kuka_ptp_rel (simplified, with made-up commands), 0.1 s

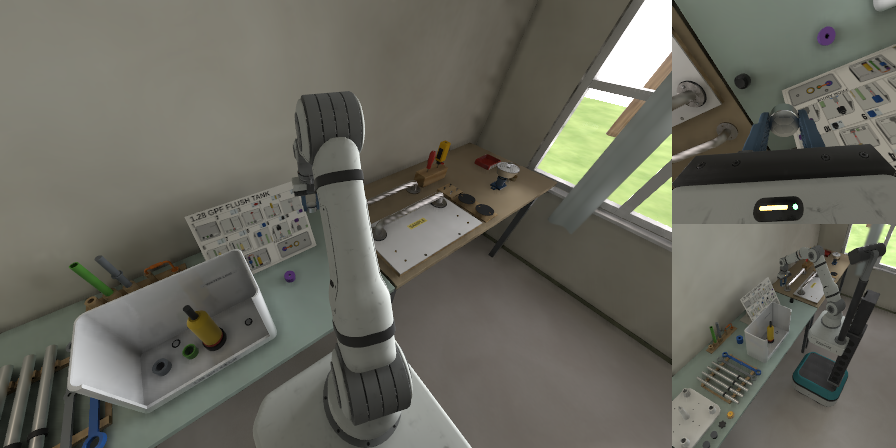R joints 17 36 92 0 52 0, 617 -175 261, 0 0 -100, 31 95 0, 37. Torso joints 534. Base. Head -32 45. Camera -7 107 848, 60 -37 -71, -53 -85 0

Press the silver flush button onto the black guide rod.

PTP_REL {A1 -1.91, A2 -2.08, A3 2.44, A4 -0.11, A5 -0.53, A6 -0.01}
GRIP(0.0)
